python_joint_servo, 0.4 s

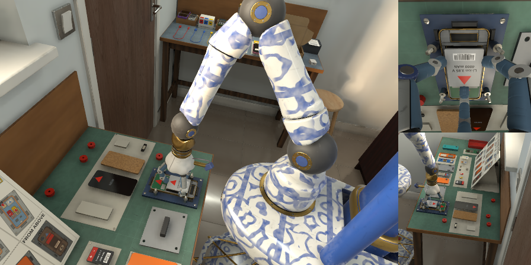R joints 23 36 30 134 -52 21 -18, 383 26 32, 1 1 -100, 35 94 1, 61, tips 0 -39 146, 34 19 146, -32 18 146. Torso joints 542. Base. Camera 213 526 737, 18 -72 -66, -93 -35 13
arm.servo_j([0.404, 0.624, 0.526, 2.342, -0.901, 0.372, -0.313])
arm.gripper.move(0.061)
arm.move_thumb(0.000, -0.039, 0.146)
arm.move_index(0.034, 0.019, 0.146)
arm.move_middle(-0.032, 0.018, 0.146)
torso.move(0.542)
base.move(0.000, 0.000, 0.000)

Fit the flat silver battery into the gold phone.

arm.servo_j([0.404, 0.622, 0.526, 2.342, -0.901, 0.372, -0.313])
arm.gripper.move(0.063)
arm.move_thumb(0.000, -0.041, 0.147)
arm.move_index(0.034, 0.019, 0.147)
arm.move_middle(-0.034, 0.019, 0.146)
